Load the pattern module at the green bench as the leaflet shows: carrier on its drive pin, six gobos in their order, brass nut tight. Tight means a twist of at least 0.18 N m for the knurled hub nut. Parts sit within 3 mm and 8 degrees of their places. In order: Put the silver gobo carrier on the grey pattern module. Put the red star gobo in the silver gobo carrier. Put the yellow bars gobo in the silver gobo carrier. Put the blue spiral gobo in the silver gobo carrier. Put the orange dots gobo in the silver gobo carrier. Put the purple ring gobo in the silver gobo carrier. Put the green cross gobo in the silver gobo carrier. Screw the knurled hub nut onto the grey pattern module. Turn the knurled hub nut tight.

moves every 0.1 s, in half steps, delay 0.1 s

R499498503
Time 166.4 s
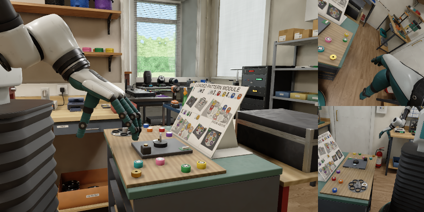C508 R472532372500600500600500505096t515488623i521606624m504606625r487607622l472604602e423427318

Rm500498500
Ri498500500m500481499r500489501l500498501
Ri496500500m500456485r500458494l502476507
Ri495500500m502445462r502437467l506446496
Rm502459456r503450447l507439468
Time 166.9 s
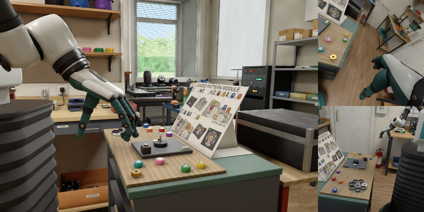C508 R472532372500600500600500505086t515488623i518605624m504572617r487577620l473589608e423427318

Ri498500500m502483469r502477457l505462455
Rl501489465
Rm500499494l500500486
Rm500500496r500500498l501500497
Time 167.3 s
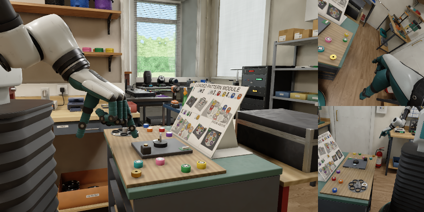C508 R472532372500600500600500505072t515488623i516605624m506544578r490539571l478538564e423427318

Rm500500497r500500498l501500498 B500502503
Rr500500498 B498506511
Rr500500498l500500498 B496513523
Rr500500498 B494520534
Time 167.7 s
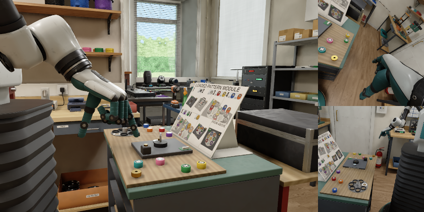C508 R473532375500600501600500507072t515488623i515605624m506544575r490539569l479538562e424427320

Rl500500499 B493526545
Rr500501499l500501499 B491531555
Rr500501499 B489536563
B487540570
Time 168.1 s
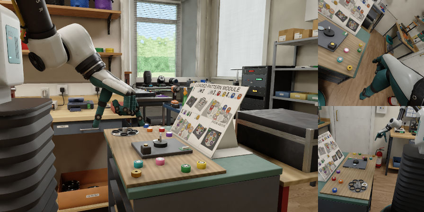C508 R474532401500600500598500521072t515488623i515605624m506544575r490540567l479539560e433426338

B487542575
B486544579
B485546581
B484546581
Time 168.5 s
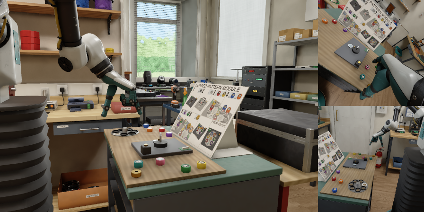C508 R468532441500600500591500542072t515488623i515605624m506544575r490540566l479539560e441427369

B485544578
B486543576
B488540571
B489536564
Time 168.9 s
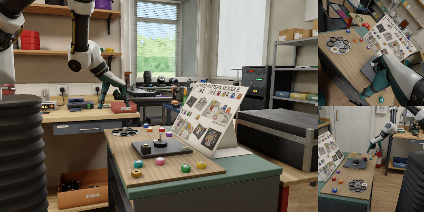C508 R452532481500600500579500561072t515488623i515605624m506544575r490540566l479539560e443427404

B490531555
B492526546
B494521537
B496514526
